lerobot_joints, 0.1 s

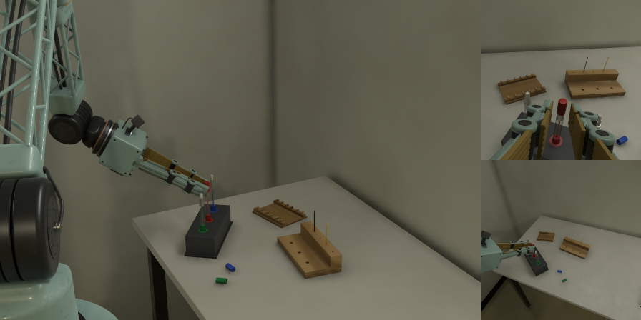R joints 19 55 106 -76 61 -21, 627 -508 149, -33 -78 -53, -92 39 0, 26. Torso joints 161. Base. Camera -929 69 895, 84 -38 -38, -42 -91 -3
{"j1.pos": 19.0, "j2.pos": 55.4, "j3.pos": 106.5, "j4.pos": -75.5, "j5.pos": 61.0, "j6.pos": -20.7, "grip.pos": 15, "t1.pos": 160.5, "forward.pos": 0.0, "left.pos": 0.0, "turn_left.pos": 0.0}

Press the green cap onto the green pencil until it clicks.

{"j1.pos": 19.0, "j2.pos": 55.4, "j3.pos": 106.5, "j4.pos": -75.5, "j5.pos": 61.0, "j6.pos": -20.7, "grip.pos": 15, "t1.pos": 160.5, "forward.pos": 0.0, "left.pos": -0.1, "turn_left.pos": 0.0}
